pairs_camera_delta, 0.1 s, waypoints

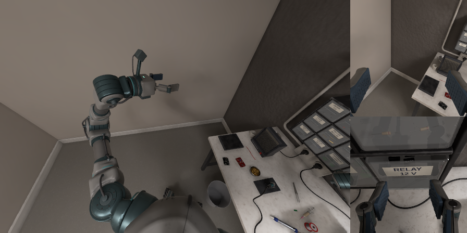R 860 318 582, 79 26 55, 19 76 -62, 56. L -21 -139 462, 77 -28 57, 61 55 -56, 96. Base. Camera 906, 0 -65 -76

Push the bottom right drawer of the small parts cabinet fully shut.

R: position x=+9 y=+0 z=+0 rotation rx=-0.1 ry=+0.4 rz=+0.2 grip=-6 | L: position x=+0 y=+0 z=-1 rotation rx=+0.1 ry=+0.0 rz=+0.0 | base forward=+0 left=+0 turn_left=+0.0
